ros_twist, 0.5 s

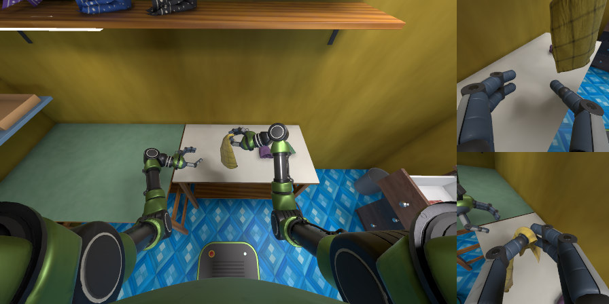R 616 -18 380, 65 66 -39, 76 -54 36, 0, tips 0 -7 146, 12 5 148, -12 5 147. L 607 185 216, 60 -71 -37, -79 -59 -17, 55, tips 0 37 145, 12 -35 146, -12 -35 146. Base. Head 0 54. Camera 107 1 948, 58 0 -81, 0 -100 0

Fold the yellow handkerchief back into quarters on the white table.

right_twist: {linear: {x: 0.002, y: 0.004, z: -0.005}, angular: {x: -0.01, y: 0.33, z: -0.42}}
right_gripper: {position: 0.000}
right_thumb: {thumb_x: 0.000, thumb_y: 0.000, thumb_z: 0.000}
right_index: {index_x: 0.000, index_y: 0.000, index_z: 0.000}
right_middle: {middle_x: 0.000, middle_y: 0.000, middle_z: 0.000}
left_twist: {linear: {x: 0.000, y: 0.000, z: 0.000}, angular: {x: 0.00, y: 0.00, z: 0.00}}
left_gripper: {position: 0.055}
left_thumb: {thumb_x: 0.000, thumb_y: 0.000, thumb_z: 0.000}
left_index: {index_x: 0.000, index_y: 0.000, index_z: 0.000}
left_middle: {middle_x: 0.000, middle_y: 0.000, middle_z: 0.000}
cmd_vel: {linear: {x: 0.000, y: 0.000}, angular: {z: 0.000}}
head: {pan: 0.00, tilt: 0.00}
